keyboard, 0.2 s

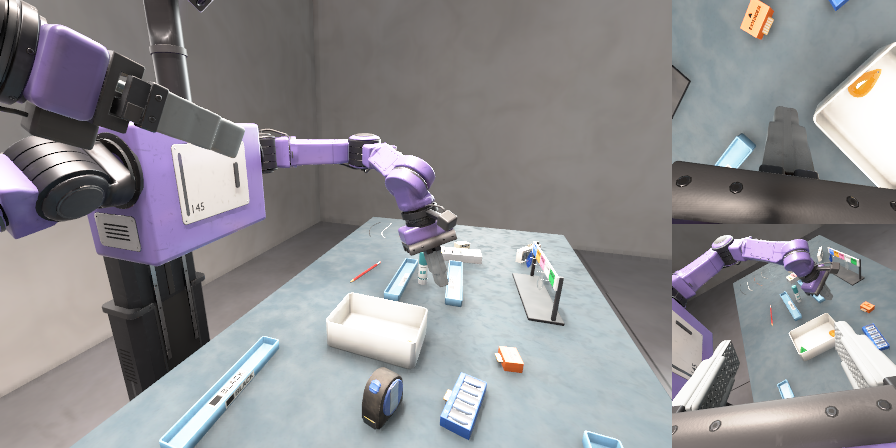R -135 -5 322, 53 36 77, 76 20 -62, 94. L 204 292 588, 31 94 -12, -95 30 -12, 0. Base. Camera 1223, -1 28 96, 100 2 0

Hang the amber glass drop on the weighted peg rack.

L> a30 f12 s19 i4 e9 j4
